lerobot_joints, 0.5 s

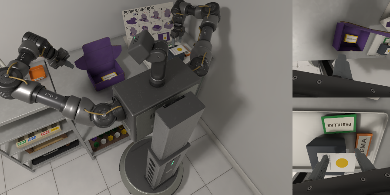R joints 117 53 -132 84 -78 20 -75, 501 -521 110, -10 0 -100, 18 -98 -1, 66. L joints 119 47 -110 97 -63 38 -31, 538 257 245, -1 -50 -87, -1 -87 50, 0. Torso joints 720. Base. Camera -370 346 1091, 47 -33 -82, -54 -84 3
{"right_j1.pos": 117.3, "right_j2.pos": 53.4, "right_j3.pos": -132.1, "right_j4.pos": 83.5, "right_j5.pos": -77.6, "right_j6.pos": 20.1, "right_j7.pos": -75.3, "right_grip.pos": 60, "left_j1.pos": 119.2, "left_j2.pos": 47.3, "left_j3.pos": -110.2, "left_j4.pos": 97.3, "left_j5.pos": -62.6, "left_j6.pos": 38.1, "left_j7.pos": -30.9, "left_grip.pos": 0, "t1.pos": 720.4, "forward.pos": 0.0, "left.pos": 0.0, "turn_left.pos": 0.0}

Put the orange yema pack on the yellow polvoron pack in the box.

{"right_j1.pos": 113.6, "right_j2.pos": 52.7, "right_j3.pos": -136.4, "right_j4.pos": 63.0, "right_j5.pos": -80.1, "right_j6.pos": 26.1, "right_j7.pos": -81.9, "right_grip.pos": 60, "left_j1.pos": 119.3, "left_j2.pos": 47.4, "left_j3.pos": -110.2, "left_j4.pos": 97.4, "left_j5.pos": -62.6, "left_j6.pos": 38.1, "left_j7.pos": -30.9, "left_grip.pos": 0, "t1.pos": 720.4, "forward.pos": 0.0, "left.pos": 0.0, "turn_left.pos": 0.0}
